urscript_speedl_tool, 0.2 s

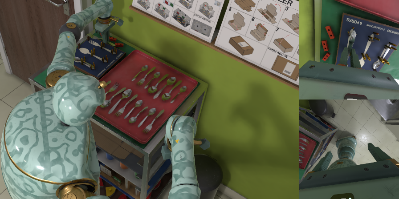R 151 1074 646, 0 100 0, 26 0 -97, 110. L -140 1271 1507, 3 100 -1, -53 1 -85, 10. Base. Camera 2225, 5 75 66, 100 -7 0

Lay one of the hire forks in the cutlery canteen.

speedl(in_tool([0.000, 0.000, 0.000, 0.00, 0.00, 0.00]), a=5) # right
rq_move(0) # right
speedl(in_tool([-0.003, -0.004, 0.053, 0.00, 0.00, 0.00]), a=5) # left
rq_move(242) # left
set_base([0.000, 0.000, 0.00])
